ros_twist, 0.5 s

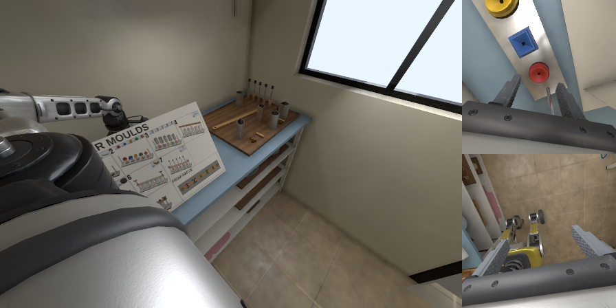R 249 -205 405, 0 0 -100, 0 -100 0, 110. L 186 667 81, 0 0 -100, -57 -82 0, 63. Base. Head 43 44. Camera 100 56 539, 53 49 -69, 68 -73 0

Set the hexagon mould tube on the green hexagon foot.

right_twist: {linear: {x: 0.000, y: 0.000, z: 0.000}, angular: {x: 0.00, y: 0.00, z: 0.00}}
right_gripper: {position: 0.110}
left_twist: {linear: {x: -0.002, y: 0.000, z: 0.091}, angular: {x: 0.00, y: -0.01, z: 0.61}}
left_gripper: {position: 0.063}
cmd_vel: {linear: {x: 0.000, y: 0.000}, angular: {z: 0.000}}
head: {pan: 0.00, tilt: 0.00}
